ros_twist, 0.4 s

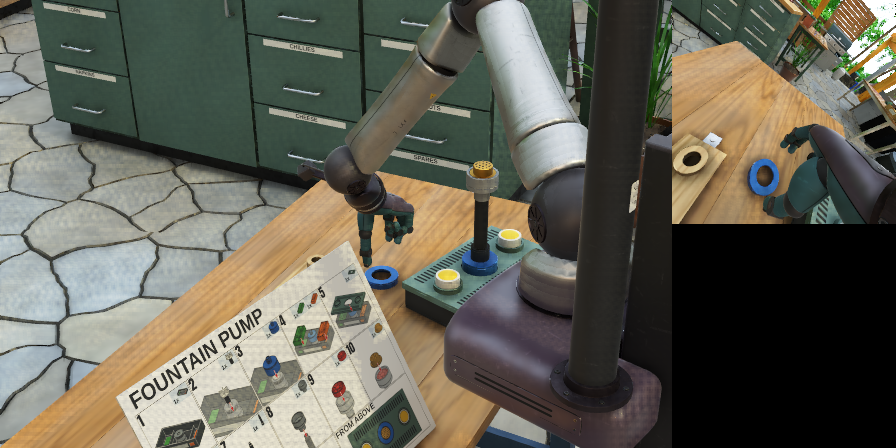R 535 -168 69, 0 0 -100, 18 -98 0, 73, tips 15 3 124, 24 90 125, 6 90 125, -10 40 66, -21 39 60. Base. Camera -495 982 1017, 61 -61 -50, -73 -68 -4

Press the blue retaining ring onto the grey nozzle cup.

twist: {linear: {x: 0.001, y: 0.001, z: -0.001}, angular: {x: 0.00, y: 0.00, z: 0.00}}
gripper: {position: 0.073}
thumb: {thumb_x: 0.000, thumb_y: 0.000, thumb_z: 0.000}
index: {index_x: 0.000, index_y: 0.000, index_z: 0.000}
middle: {middle_x: 0.000, middle_y: 0.000, middle_z: 0.000}
ring: {ring_x: 0.000, ring_y: 0.000, ring_z: 0.000}
little: {little_x: 0.000, little_y: 0.000, little_z: 0.000}
cmd_vel: {linear: {x: 0.000, y: 0.000}, angular: {z: 0.000}}
